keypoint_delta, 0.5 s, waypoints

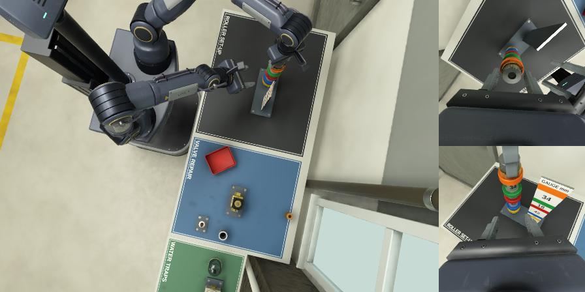R 106 1043 360, 66 70 27, 38 0 -93, 56. L 213 993 397, 0 100 0, -90 0 -44, 54. Base. Camera 1252, 0 100 9, 100 0 0

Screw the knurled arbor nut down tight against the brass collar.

R500500500 L500500500567500459433500542 B500500500
